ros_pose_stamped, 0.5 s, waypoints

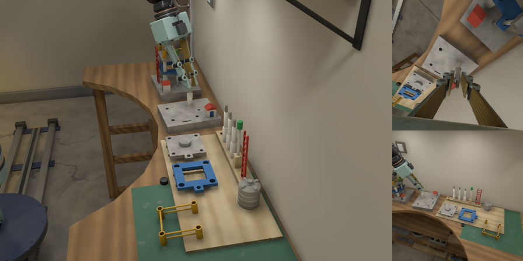R 891 -92 131, 25 -33 -91, 81 59 1, 24. Camera 662 -1455 772, 16 84 -53, 98 -19 -1
pose: {position: {x: 0.8910, y: -0.0924, z: 0.1312}, orientation: {x: 0.442, y: 0.872, z: -0.093, w: 0.191}}
gripper: {position: 0.0236}

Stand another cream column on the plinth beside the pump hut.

pose: {position: {x: 0.8832, y: -0.0817, z: 0.2027}, orientation: {x: 0.443, y: 0.870, z: -0.093, w: 0.197}}
